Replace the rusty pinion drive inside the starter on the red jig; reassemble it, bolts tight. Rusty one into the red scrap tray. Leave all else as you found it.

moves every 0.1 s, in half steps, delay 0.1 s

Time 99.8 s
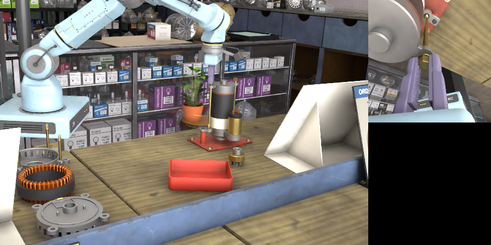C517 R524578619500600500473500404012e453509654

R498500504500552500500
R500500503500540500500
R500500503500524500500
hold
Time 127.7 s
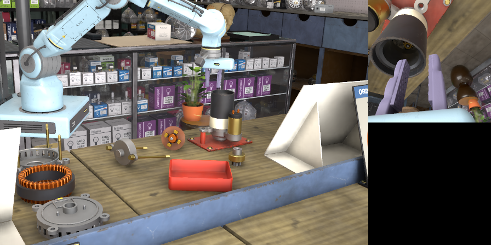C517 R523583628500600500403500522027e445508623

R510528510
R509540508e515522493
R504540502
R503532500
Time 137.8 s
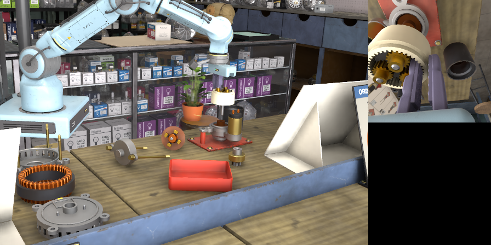C517 R530587638499600500442500582009e453513633

R526488583500444500500
R530500591500438500500
R529502589499440498500
R524506580499446498500
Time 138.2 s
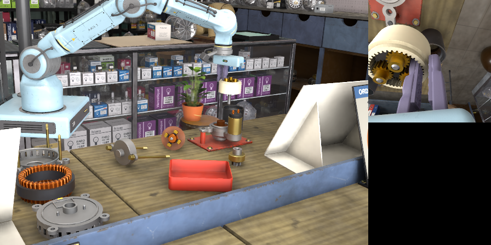C517 R535584653499600500418499558009e457516641

R519514564500456500500
R512524539502474499500
R506528518500488497500
R502518503
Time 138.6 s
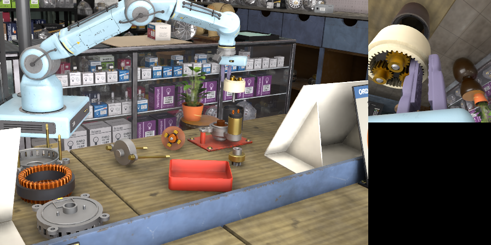C517 R540587669499600500403499523009e462523649

hold
hold
hold
hold
hold
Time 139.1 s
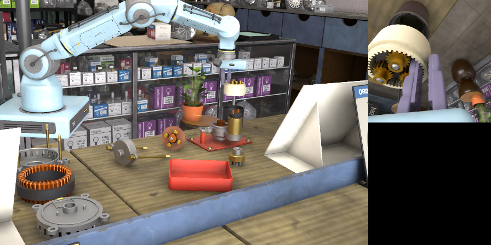C517 R540590670500600500402500521009e463524649

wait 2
R499508498e503504490
R499522498
R500530500
R501530502
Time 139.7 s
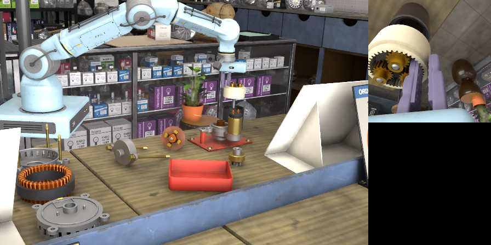C517 R540593669500600500402500521009e463525648

R500530500
R499530498
R500524500
R500516500
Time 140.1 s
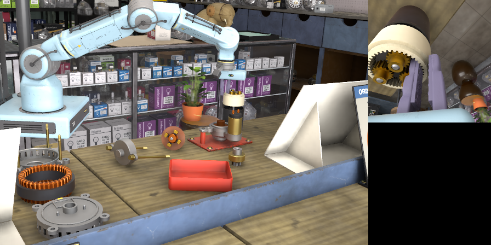C517 R540600669500600500402500521009e465528647

R500514500
R500514500
hold
hold
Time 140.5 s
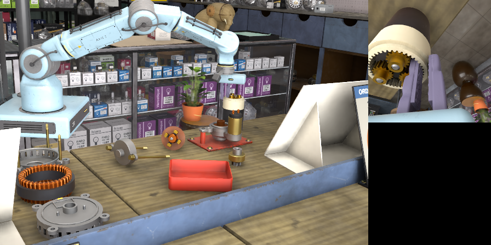C517 R540604669500600500402500521009e465529647

R500504500500500500510
R500504500500500500504
R500502500
R500490500
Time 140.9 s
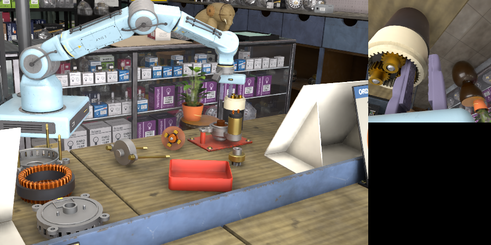C517 R540604669500600500402500521017e465529647

R496472501
R497450500
R498440494498498501500
R493448475493496501500
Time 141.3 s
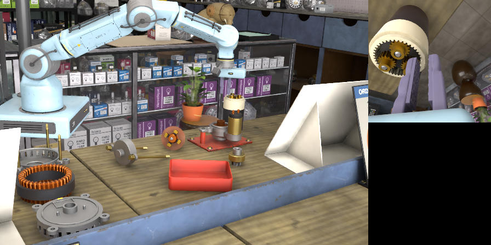C517 R539596669500600500402500521013e464526647

R489468453487492503500
R483494432481488505500
R482518421478488504500
R479528410474486502500
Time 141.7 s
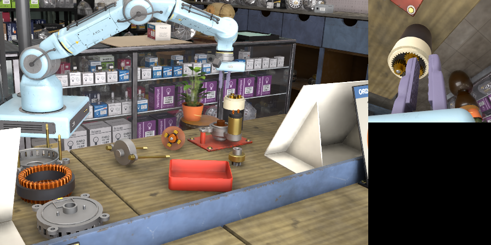C517 R537592658498599488401500514013e461521646

R479528408472484504500
R476528407472484504500e490490475
R479528410473484501500
R483532422477486500500
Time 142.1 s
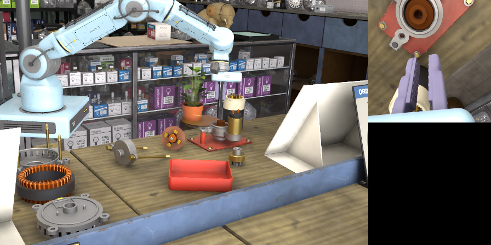C517 R532598638499595469400500503013e459519641

R486536443483490501500
R492538463488494501500
R496534485494498499500
R499520496
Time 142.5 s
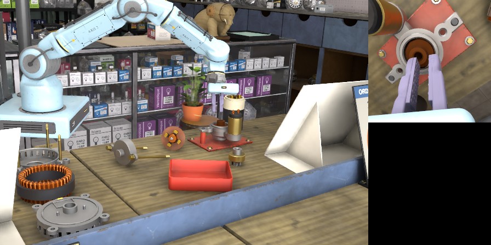C517 R530606627501591458400499497013e459519638

hold
R500500500
hold
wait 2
R503508500500500500530
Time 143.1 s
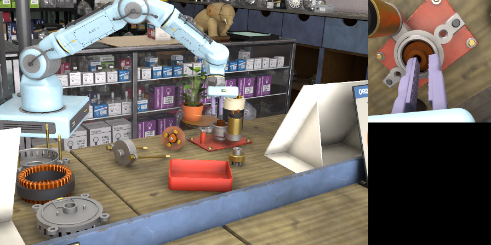C517 R530607626501591458400500497013e459520638

R506518501
R506524501
R504526499
R504522499
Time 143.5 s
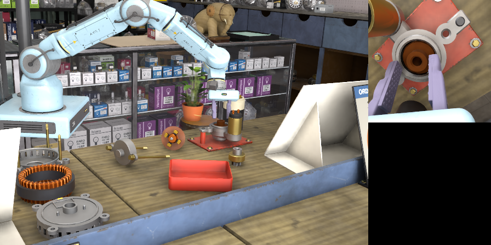C517 R530611627501591458400500497037e461523638

R506518498
R504510499
hold
hold
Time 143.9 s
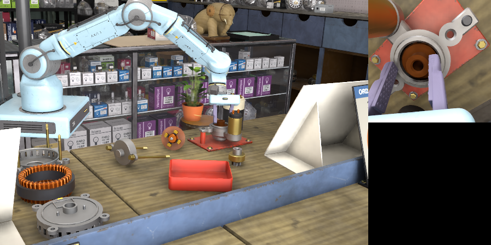C517 R532614626501591458400500497043e462525638

R500498500500500500460
R500500500500500500460
R500500500500500500460
R500500500500500500466
hold
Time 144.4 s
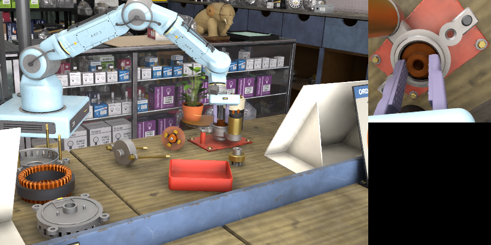C517 R532614626501591458400500497027e462525639

hold
R500498500
R500484500
R500466500
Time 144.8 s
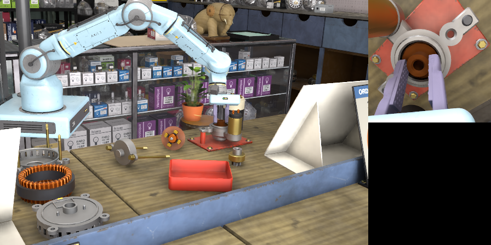C517 R532614626501591458400500497027e462525639

R500448500
R498436501
R500418500
R500406497
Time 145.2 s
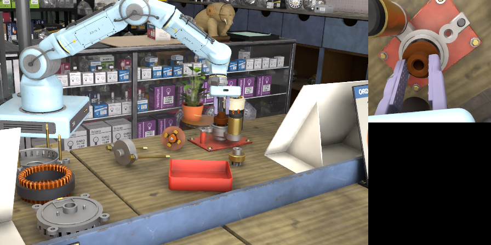C517 R532605626501591458400500497027e460520639

R497406480e473462491
R493416458
R486448430
R483478412
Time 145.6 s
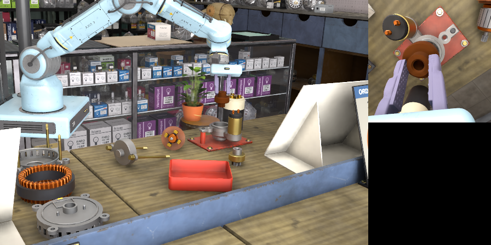C517 R531586622501591458400500497027e454512637

R480498402
R480504399
R480508402
R480508402
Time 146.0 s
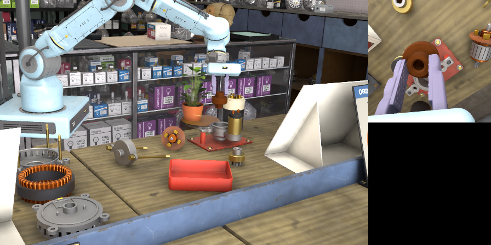C517 R527584604501591458400500497027e450511628

R480508402
R478506400e484514444
R478508400
R478508400
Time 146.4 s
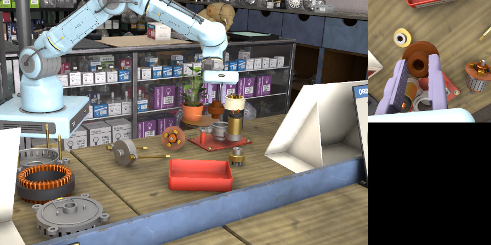C517 R523586582501591458400500497027e447513616

R480510402
R481512403
R483528409
R484546421
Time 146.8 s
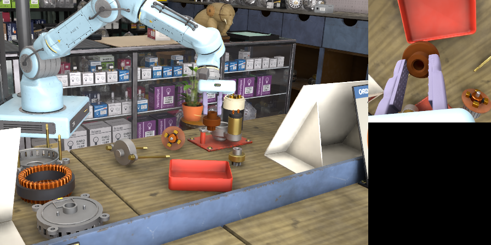C517 R518589558501591458400500497027e444519606

R487564444
R493570468
R496560485
R499544496
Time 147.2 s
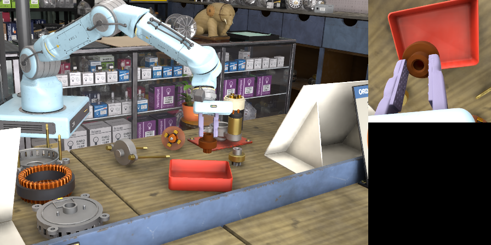C517 R516602545501591458400500497027e445528598

R500520503
hold
hold
hold
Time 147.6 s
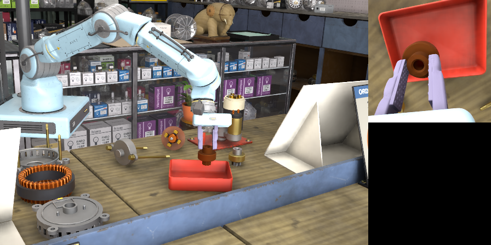C517 R516608544501591458400500497027e446531597

hold
hold
R500510500
R500524500
R500534500
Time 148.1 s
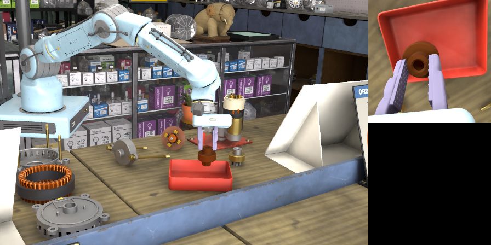C517 R516610544501591458400500497027e447532597

R498534501
R498530501
R501520502
R501516502
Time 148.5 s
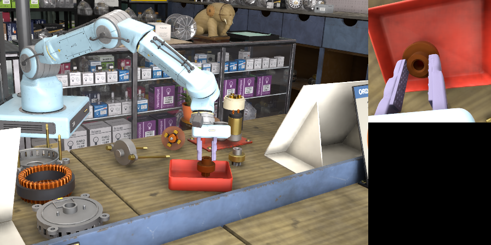C517 R516617544501591458400500497027e448536596

R500514500
R499508498
hold
hold
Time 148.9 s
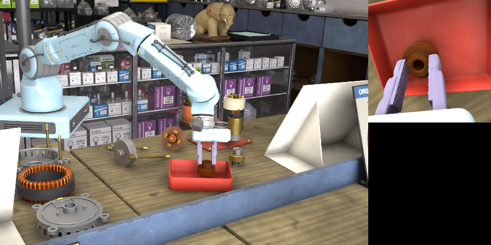C517 R516620544501591458400500497027e449537596

R500504500500500500516
hold
hold
hold
hold
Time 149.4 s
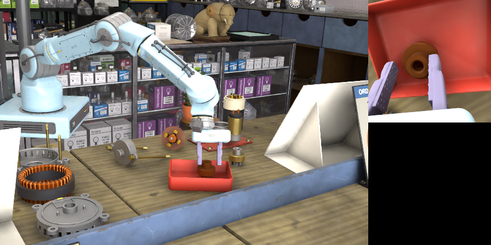C517 R516620544501591458400500497043e449538596

hold
R497492500e494496492
R494478499
R496462501
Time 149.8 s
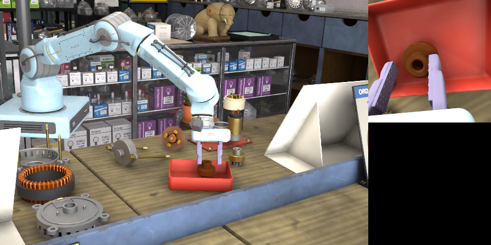C517 R515619544501591458400500497043e448537595

R501446504500498500500
R512446516501492502500
R529460534500482500500
R546482553500472500500
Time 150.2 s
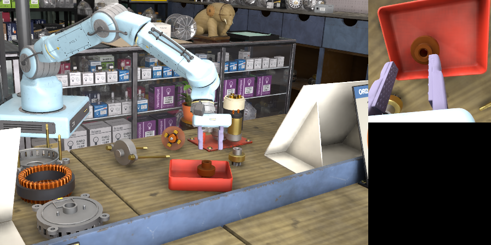C517 R517608546503591458400500493043e446531597

R559494566500466500500
R564500572500462500500
R567502577500460500500
R559506570500464500500
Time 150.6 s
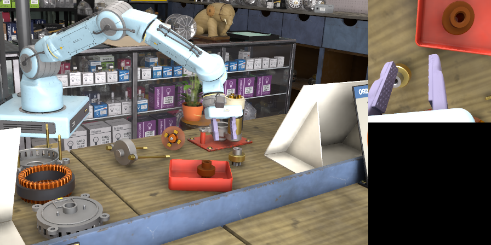C517 R529607561514591460406500466043e449530602

R552512561500470500500
R535522541500478500500
R520532525502488499500
R506528508502496499500
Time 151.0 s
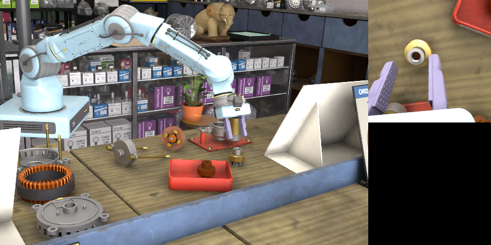C517 R539611573522591464415500448043e454533606

R503514500500498500500
hold
R500500500
hold
R502506499
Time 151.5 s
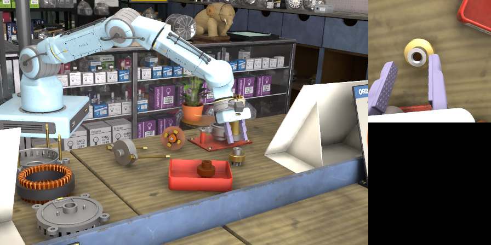C517 R540613573522591464415500447043e455535606

R504516499
R506524498
R504526499
R504524502
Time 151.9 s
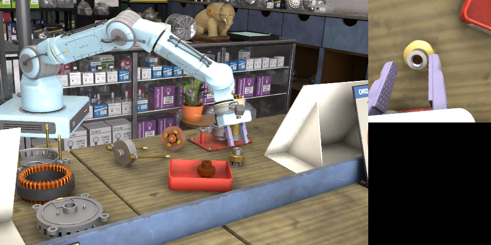C517 R540616573522591464415500447043e456538606

R505518504
R504508502
hold
R500502500
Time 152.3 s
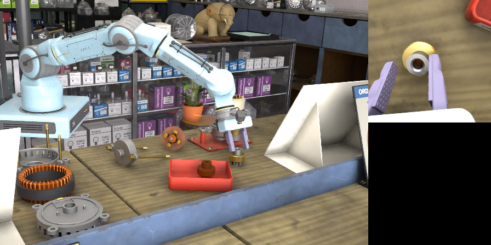C517 R541620573522591464415500447043e457541607

hold
hold
hold
R500500500500500500460
R500500500500500500460
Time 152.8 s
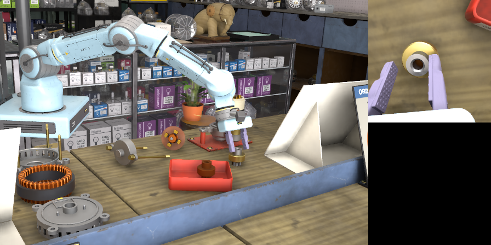C517 R541621573522591464415500447043e457541607

R500500500500500500460
R500500500500500500464
hold
hold
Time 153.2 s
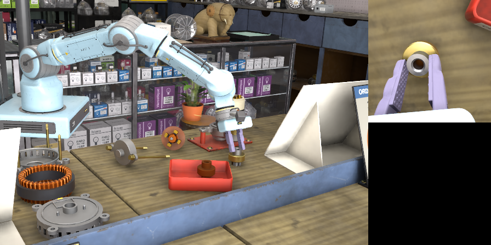C517 R541621573522591464415500447028e457541607

R500496500
R500480500
R500458500
R500428503
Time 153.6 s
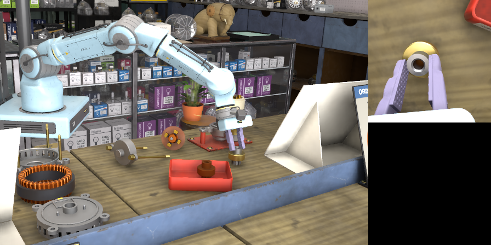C517 R541618573522591464415500447027e457540607

R499408508500504500500e484454505
R497400522500506500500
R496402534499510498500
R492412552500514500500
